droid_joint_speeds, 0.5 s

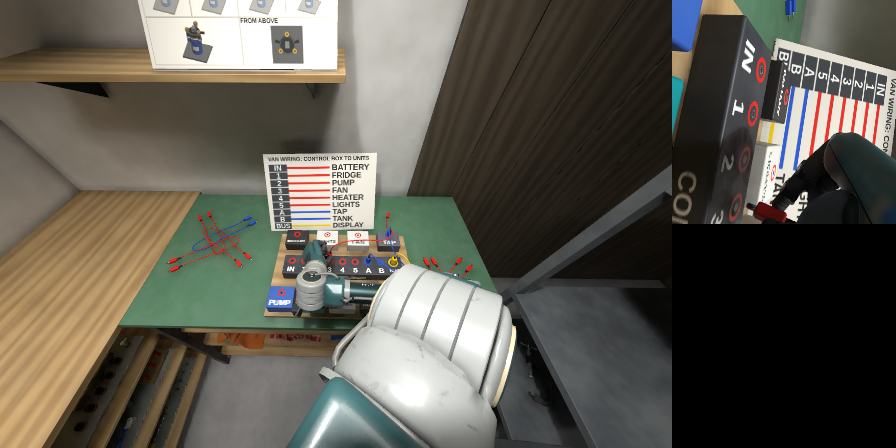R joints -17 39 -18 123 -32 -90 24, 356 -373 901, -13 -78 -62, 98 -17 2, 1, tips 18 36 125, 16 58 125, 6 45 62, -11 43 56, -22 42 51. Torso joints 802. Base. Head -54 49. Camera 97 -67 1520, 39 -52 -76, -80 -59 0

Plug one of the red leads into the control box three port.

[0.13, -0.06, -0.12, -0.13, -0.05, -0.13, -0.19, 1.00, 0.000, 0.000, 0.000, 0.000, 0.000, 0.000, 0.000, 0.000, 0.000, 0.000, 0.000, 0.000, 0.000, 0.000, 0.000, 0.000, 0.000, 0.000, 0.000, 0.00, 0.00]
